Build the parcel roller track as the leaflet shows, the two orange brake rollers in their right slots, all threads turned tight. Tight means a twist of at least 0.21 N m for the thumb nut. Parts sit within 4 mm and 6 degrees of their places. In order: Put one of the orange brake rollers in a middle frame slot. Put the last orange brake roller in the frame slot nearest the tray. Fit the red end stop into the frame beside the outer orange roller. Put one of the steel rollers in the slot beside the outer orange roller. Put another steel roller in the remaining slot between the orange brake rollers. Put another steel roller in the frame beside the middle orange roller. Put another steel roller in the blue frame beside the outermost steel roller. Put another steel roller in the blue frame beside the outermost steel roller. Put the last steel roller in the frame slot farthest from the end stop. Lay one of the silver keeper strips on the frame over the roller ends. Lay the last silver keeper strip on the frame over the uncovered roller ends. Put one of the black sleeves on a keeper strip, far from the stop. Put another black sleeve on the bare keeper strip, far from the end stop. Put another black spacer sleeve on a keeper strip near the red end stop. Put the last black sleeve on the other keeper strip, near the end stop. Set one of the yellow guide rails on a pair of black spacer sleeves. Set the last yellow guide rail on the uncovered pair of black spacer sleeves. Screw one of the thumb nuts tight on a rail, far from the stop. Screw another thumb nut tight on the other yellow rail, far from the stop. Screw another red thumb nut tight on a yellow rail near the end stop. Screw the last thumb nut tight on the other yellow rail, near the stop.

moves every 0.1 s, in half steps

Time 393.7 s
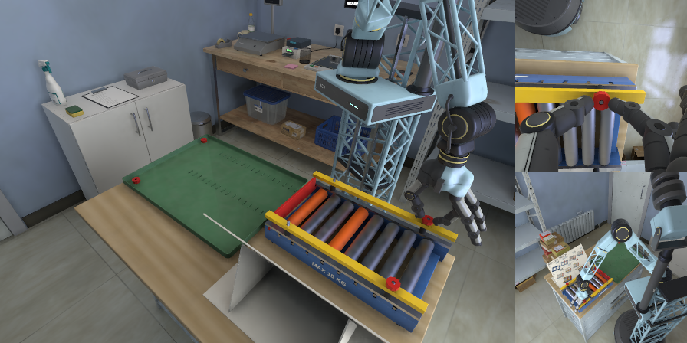C537 R615646392504600496575494435021t500477675i530613666m500521677r470613666e581484457

R500502502502504500500t500508498i500492505m500486496r500493505
R500502502502538500500t500504499m500492498r500496502
R500502502500578502500t500503499i500501499m500494499r500501499
R501502502500598502500i500505497r500504497
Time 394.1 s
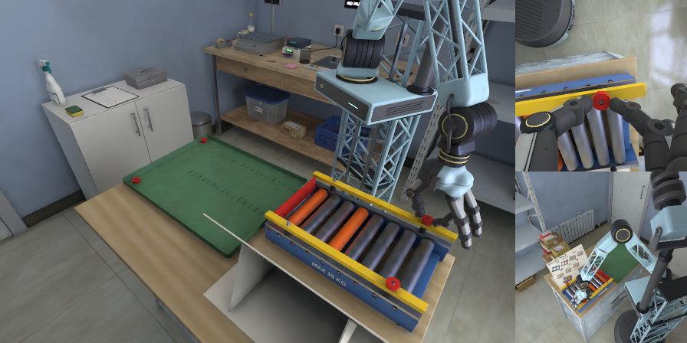C537 R615646393503600496554495416023t500476675i530606671m500522678r470607670e587482457

R500502502500602500500i500507496r500506496
R498502500500604500500i500506496r500505497
R500502500500604502500r500504497
R500502500500606502500
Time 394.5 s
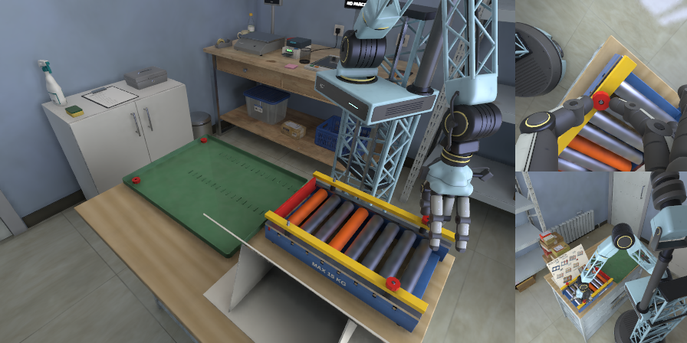C537 R615646393499600495480495402022t500476675i530613666m500522678r470613666e601481459

R500502500500606502500
R500502500500606502500
R500502500500606502500
R498502500500608502500
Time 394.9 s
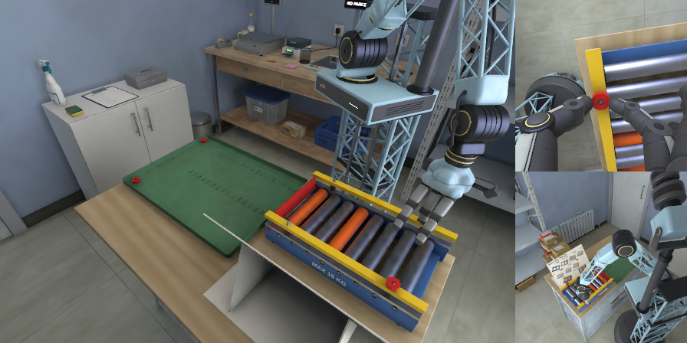C537 R615646393495600498416495446022t500476675i530614665m500521678r470614665e615482460

R498502500500606502500
R500500498498574501500t500504499i500501500
R499500498498532501500m500495499
Rm500495498
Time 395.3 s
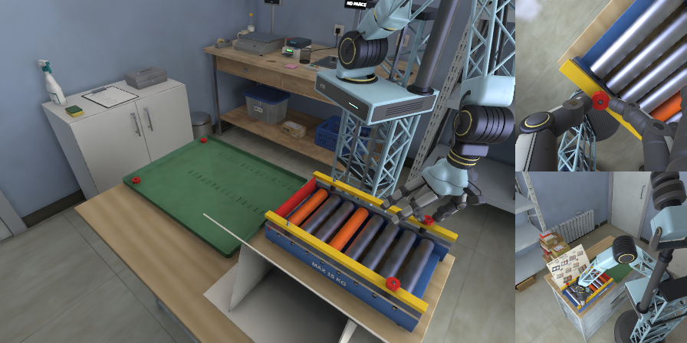C537 R615646393494600500400494497022t500475675i530615665m500521678r470614665e624483461

hold
R499502498500502500500
R499502498500534500500
R499502498500576500500
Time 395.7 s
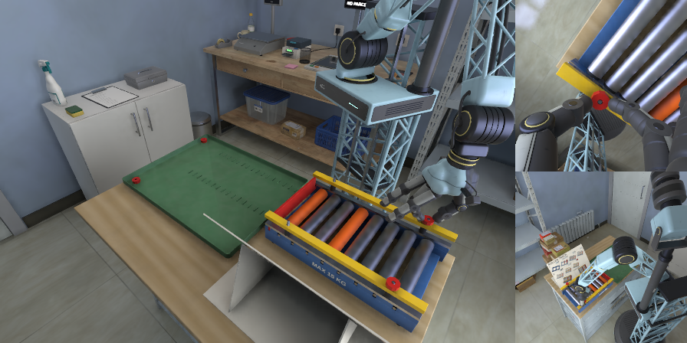C537 R615646393495600501401495515022t500475675i530615665m500521677r470614665e625484461

R499502498500572502500
R499502498500534502500
Ri500501499m500495499
hold
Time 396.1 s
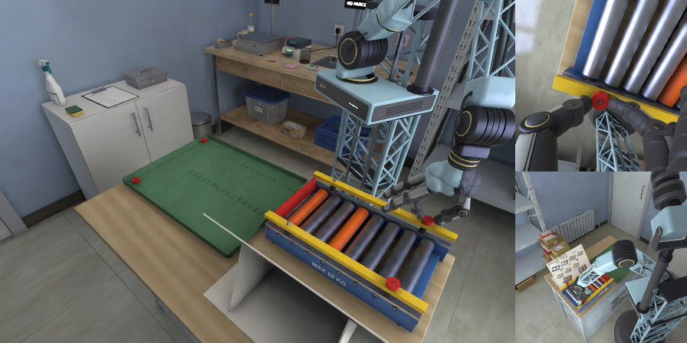C537 R615646393495600503407494537022t500475675i530615665m500521678r470614665e630485461

Rm500496499
Rt500502499i500499500m500498499
Rt500499500i500499501m500500499
Rm500501500
Rt500499500
Rt500499500m500501500
R498500500t500498500m500502500
Rt500497500m500503500
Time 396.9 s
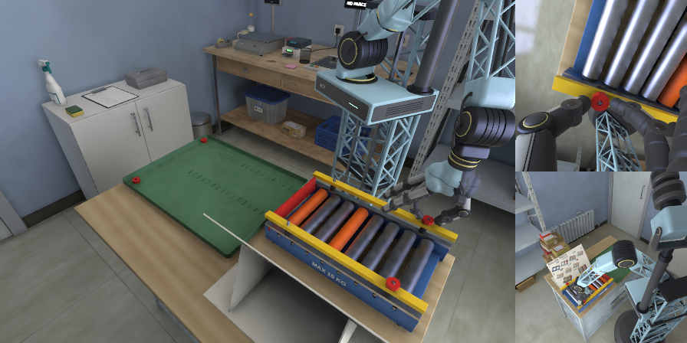C537 R615646393494600502408494538026t500473675i530615665m500523677r470614665e630486461

Rt500497500
hold
Rt500499500i500501499m500501500r500501499
R500498502500470500500t500501500i500505496m500502500r500506496
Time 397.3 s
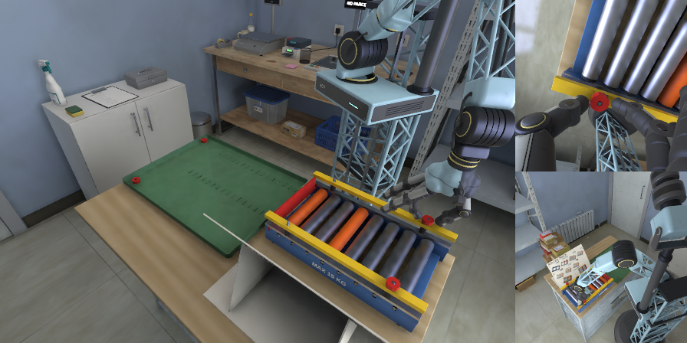C537 R615646392494600502407494535032t500470676i530615665m500525677r470615664e630486461

R500496502500426500500t500501500i500508494r500508494e470488503
R500494502500402498500i500508494r500507494
R500498502502398499500i500505496r500505496
R500498500500398500500
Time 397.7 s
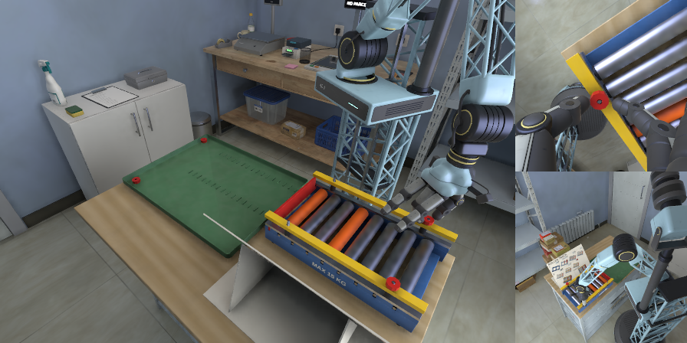C537 R615646392494600499407494464033t500471676i530624658m500527677r470624657e621483461

R500500502500396500500t500499500i500502498
R500500502500396498500
R500500502500398498500
R500498502502398499500i500503497
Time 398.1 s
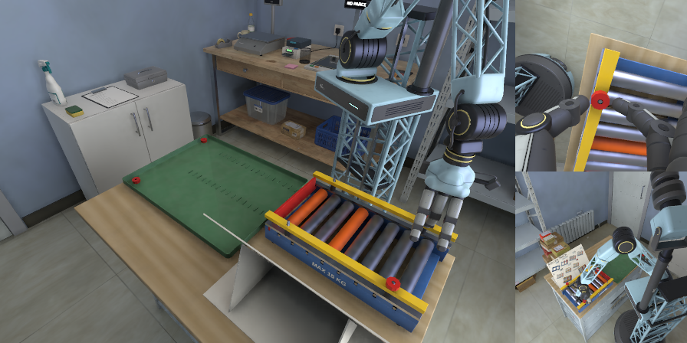C537 R615646393497600495460494409034t500470676i530622659m500527677r470625657e608481460

R500498502502400500500i500503497
R498504500500430498500
R498512500500470498500i500502498
R500512500t500504500m500497500
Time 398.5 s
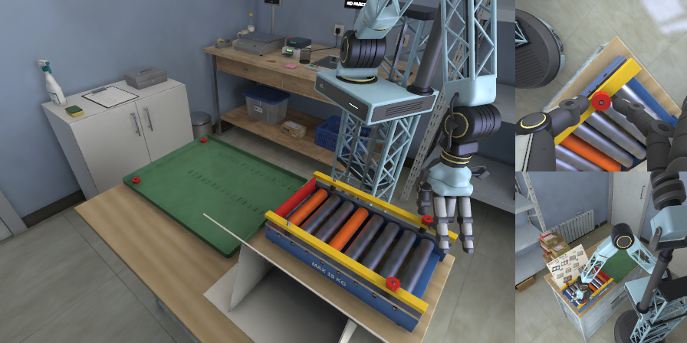C537 R614647393499600495501495400034t500470676i530622659m500527677r470625657e599481458

Rt500507500m500494500
Rt500510500m500491500
Rt500504499m500494499
Rt500512495i500499500m500481492r500497503
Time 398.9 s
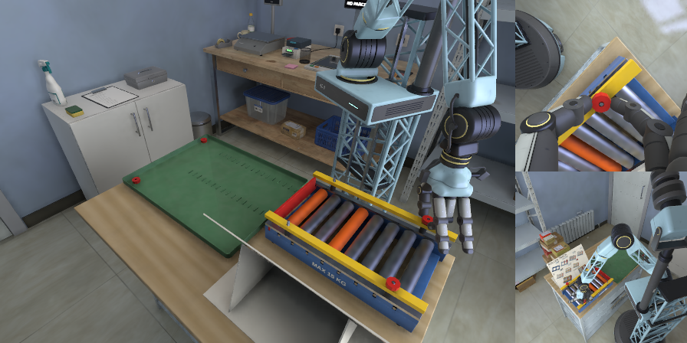C537 R615647393499600495501495400025t500475676i530621660m500523678r470624657e599482458

Rt500521490i500496503m500466483r500493506
Rt500526488i500493505m500461479r500491508
Rt500526488i500495504m500460479r500492506
Ri500497502r500492506
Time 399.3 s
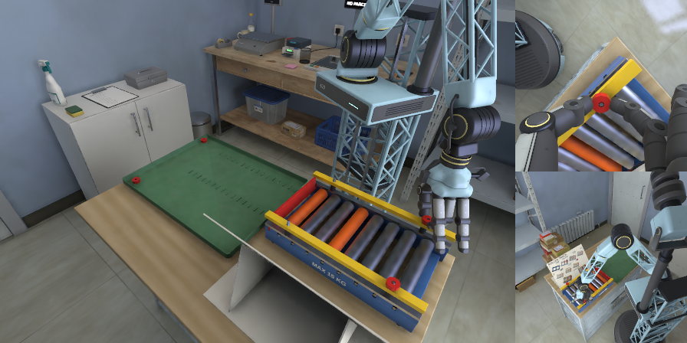C537 R615648393499600495501495400021t500477675i530610669m500521677r470613667e599482458

Ri500499501r500494505
Ri500498501m500461480
Ri500497502r500499500
Rr500498501
Ri500496502r500495503
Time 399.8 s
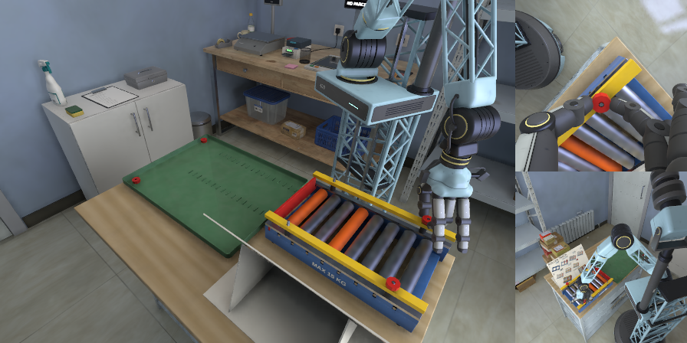C537 R615648393499600495500495400021t500477675i530608670m500521677r470608670e599482458

Ri500498501r500494503
R500496500i500498501
Ri500496502r500496502
Rr500495502
hold
Ri500496502r500496502
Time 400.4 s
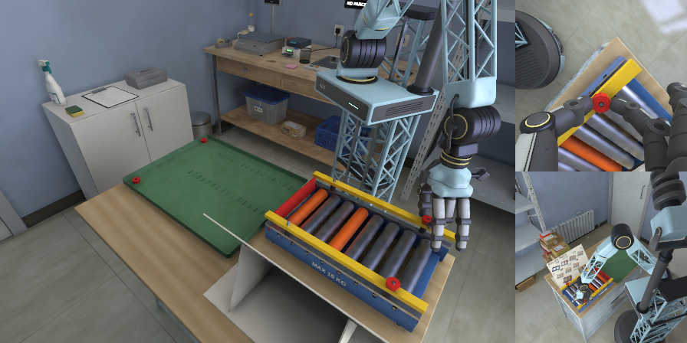C537 R615648393499600495500495400021t500477675i530601674m500521677r470598675e599482458

R500496500500512500500r500497501
R500496500500552500500
R500496500500578500500
R500496500498556501500i500498501
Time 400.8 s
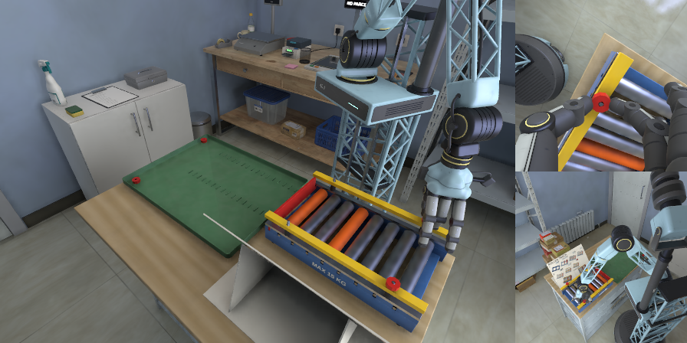C537 R615648393498600496475495403021t500477675i530599675m500521677r470595676e604482458

hold
R500496500
R500496500500500500500
R500496500500510500500
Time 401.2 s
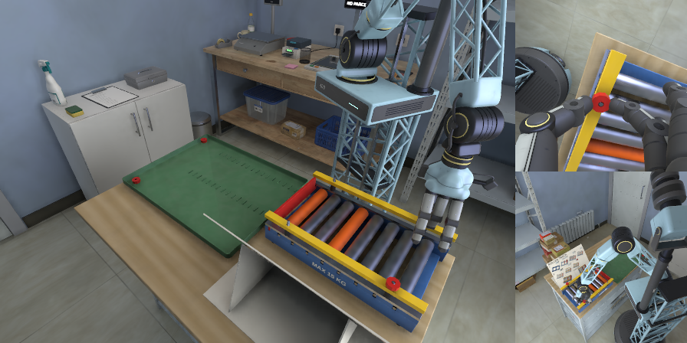C537 R615648393497600495460494409021t500477675i530597676m500521677r470595676e607482459

R500496500500548500500
R500496500500580500500
R500496498500560500500
hold
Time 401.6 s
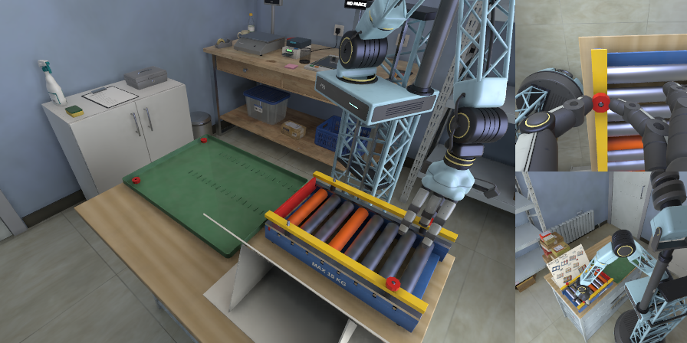C537 R615648393496600497427495431021t500477675i530597676m500521677r470595676e613482459

hold
hold
R498498500500538502500
R498498500500570502500
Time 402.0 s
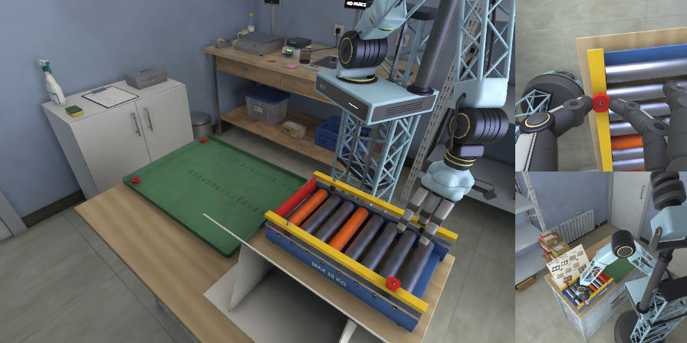C537 R615648393495600498420495440021t500476675i530597676m500520677r470595676e615483459

R500496500498552501500
R498496500498520500500
hold
hold
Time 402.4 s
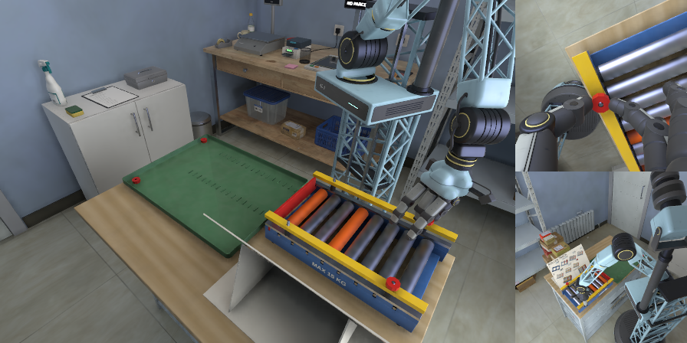C537 R615648392495600498408495460021t500477675i530597676m500521677r470595676e619483460

R498498500500530500500
R498498500500554500500
R498496500500542502500
hold
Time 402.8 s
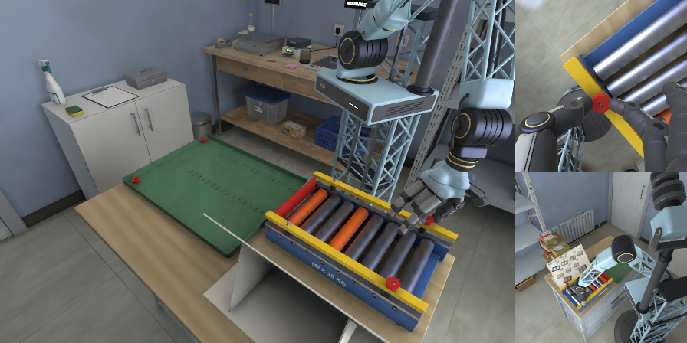C537 R615648392494600499401494484021t500476675i530597676m500521677r470595676e623484460

hold
hold
Rt500514495m500479491
Rt500499500m500499500
Rm500501500
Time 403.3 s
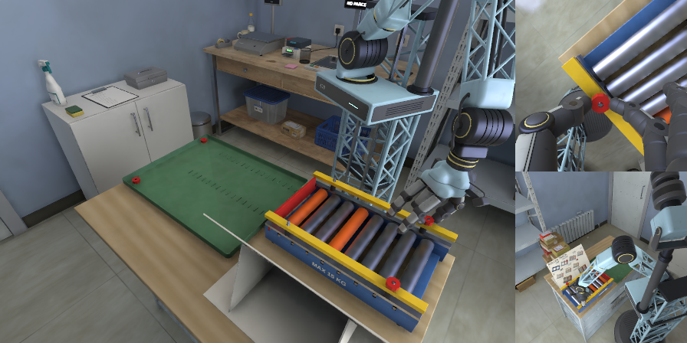C537 R615647392494600499401494485024t500474675i530597676m500522678r470595676e623484460

R498498501
Rt500501500m500501500
Rt500500499
R500488500m500501499
R502468500t500500499m500501500
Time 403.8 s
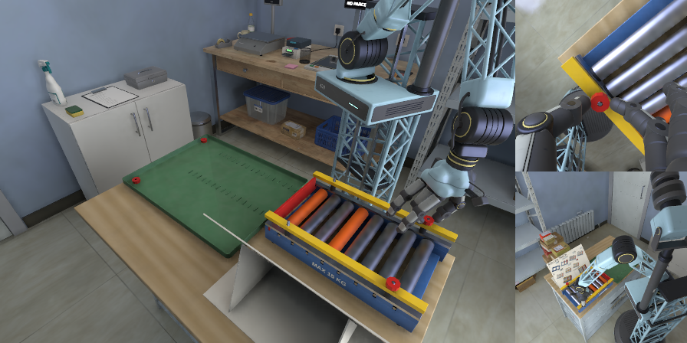C537 R615646392494600499401494485027t500473675i530597676m500523677r470595676e623483461

R493448504500498500500t500499499m500503500
R479436511500494500500t500494501i500511494m500507501r500512494
R446444519500486498500t500490501i500516490m500511501r500517491
R405470532502474500500t500487501i500516490m500513500r500517490
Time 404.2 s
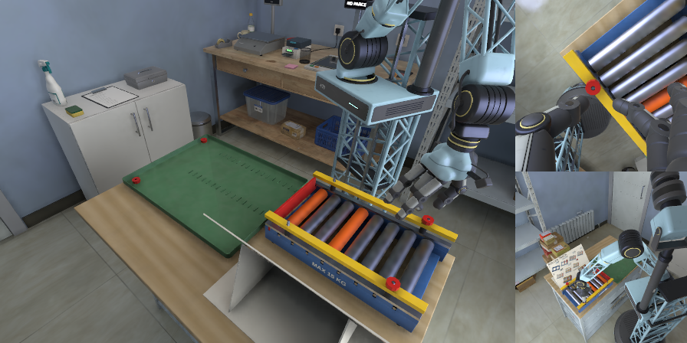C537 R609634394494600498402494480037t500469675i530605671m500529678r470604671e618476469

R378492541502468500500t500489500i500515489m500511500r500516489
R376500543502466500500t500492500i500513490r500513490
R380498542500468500500r500510493
R385500539500470500500i500505495r500506495
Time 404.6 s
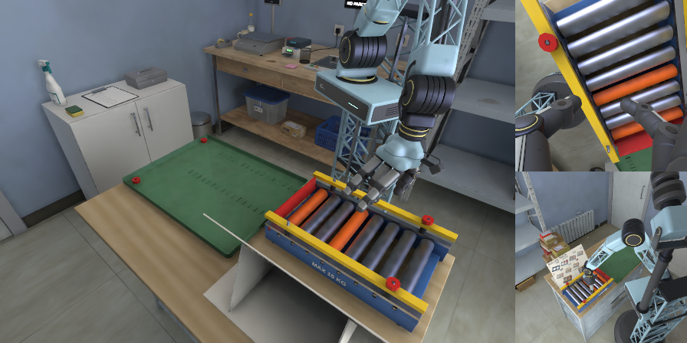C537 R583633403495600498410494456058t500458675i530622659m500540678r470621660e601471472

R387500538500470500500e437490511
R389500538502472500500i500502499e442494510
R394498535502472500500r500501499e448496510
R394498535500472500500e461500507
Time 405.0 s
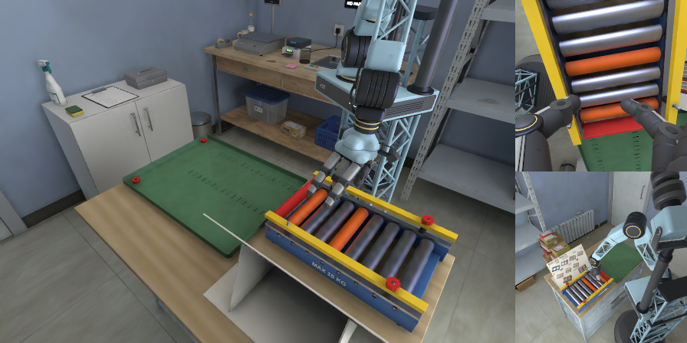C537 R559633411496600497422495437059t500457675i530625656m500540678r470624657e587469475

R396500536500472500500e470502503
R398500536500472500500e460504504
R397500534500474500500
R394500535500474502500
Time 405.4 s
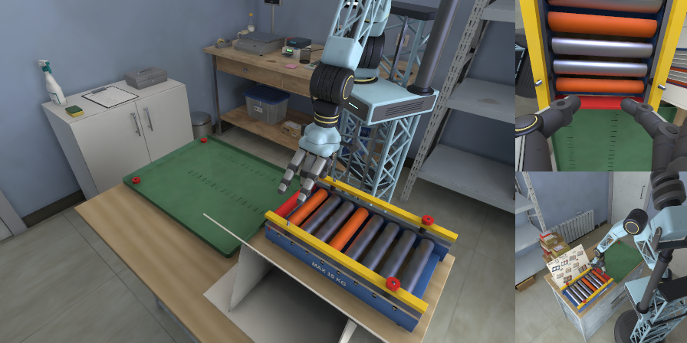C537 R539633417497600496435495424059t500457675i530625657m500540678r470624657e577470476

R396500536500472502500
R396498536500472500500
R394500535502472500500
R390500536500472500500
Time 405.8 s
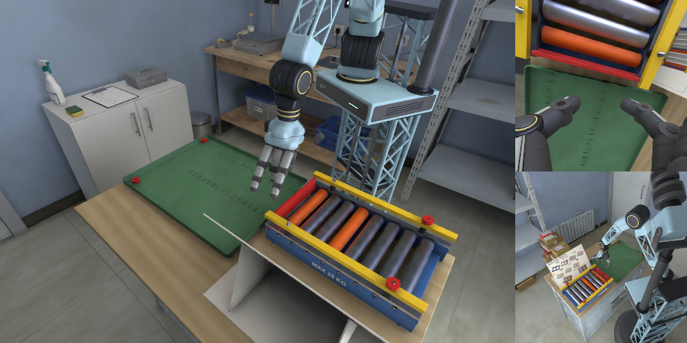C537 R513633426498600495455495411059t500457675i530625657m500540678r470624657e561471481

R387500538500470500500
R383498539500470502500
R381500540500470502500
R376500541500468500500
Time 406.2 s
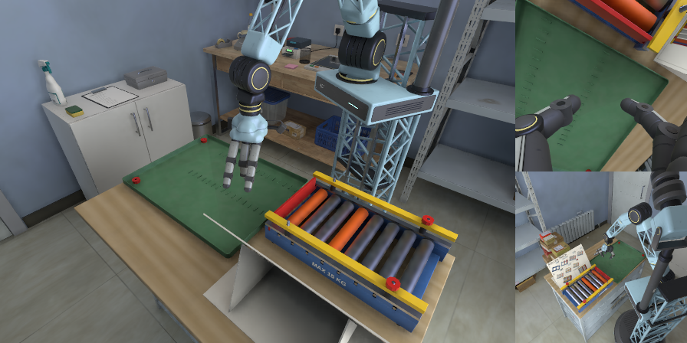C537 R488633434498600495477495403059t500457675i530625657m500540678r470624657e544475487

R371500544500466500500
R371500544500466500500e424532530
R374500542500466500500e427534529
R372500542500466502500e424538532
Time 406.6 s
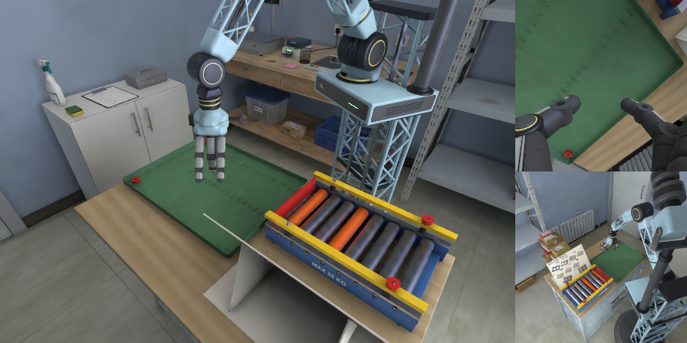C537 R461633443501600495504495400059t500457675i530625657m500540678r470624657e527482493

R369500543498466501500e425542535
R371500544498466500500e425548535
R374500542500468502500e427554535
R372502540500468502500e427560535
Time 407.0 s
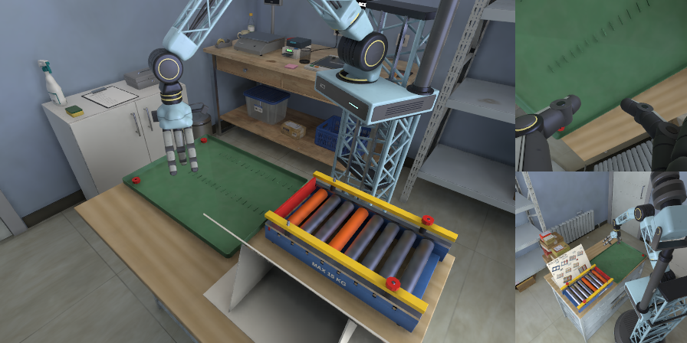C537 R432633452502600495529495405059t500457675i530625657m500540678r470624657e510493501

R372502542500466502500e428566533
R372500542500466502500e430572532
R374500542500466502500e431582528
R381504540500468502500
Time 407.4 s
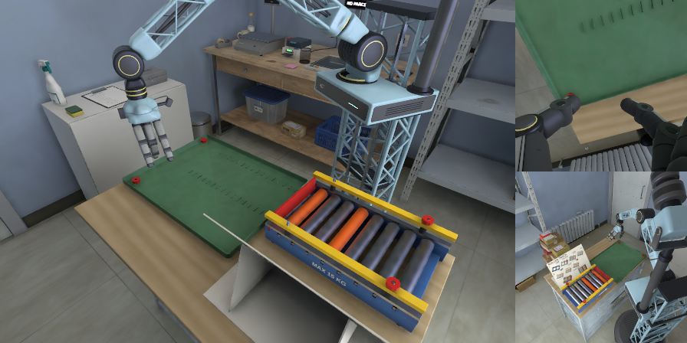C537 R408633460503600495550494414059t500457675i530625657m500540678r470624657e494509508

R387508538500472502500
R406530530500476502500
R429560521500482502500
R458584510500488502500
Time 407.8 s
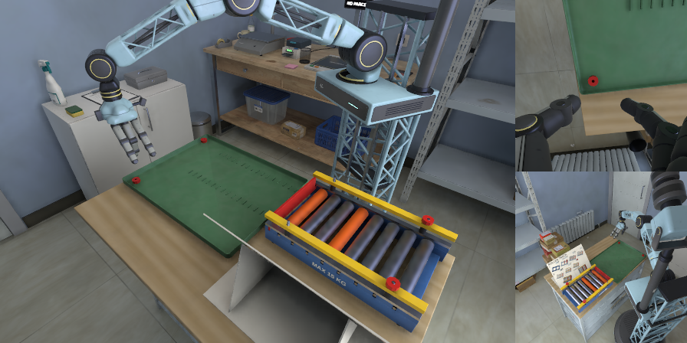C537 R384640469505600496568494427059t500457675i530625657m500540678r470624657e482532511

R483588504
R498576500
R503560497
R503536497
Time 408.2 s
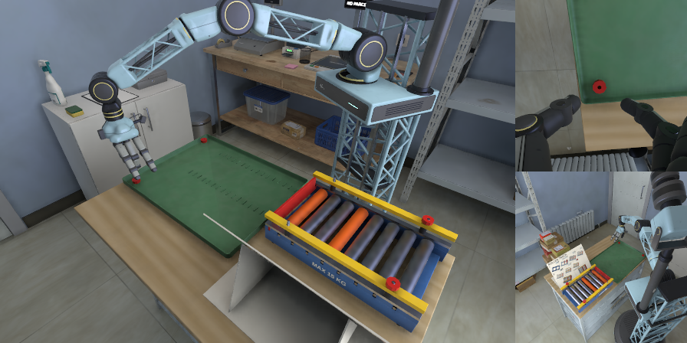C537 R381656469504600496570494429059t500457675i530625657m500540678r470624657e478543510

R500516498
R500500500
hold
hold
